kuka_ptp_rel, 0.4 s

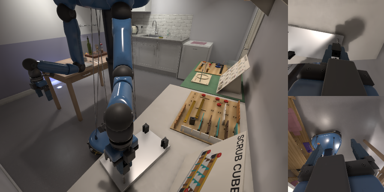R joints 4 -4 119 0 -115 -4, 397 -237 914, 0 0 -100, 0 -100 0, 94. L joints 31 41 59 0 -100 38, 582 519 943, 1 0 -100, 93 -36 0, 27. Torso joints 736. Base. Camera 797 694 1400, -77 -36 -53, -43 90 1

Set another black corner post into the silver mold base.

R: PTP_REL {A1 -0.04, A2 0.10, A3 -0.15, A4 -0.01, A5 0.01, A6 0.04}
L: PTP_REL {A1 -0.02, A2 0.15, A3 -0.37, A4 -0.01, A5 0.18, A6 0.02}
L: GRIP(0.4)
SET_base({forward 10.4, left -4.7, turn_left -0.08})
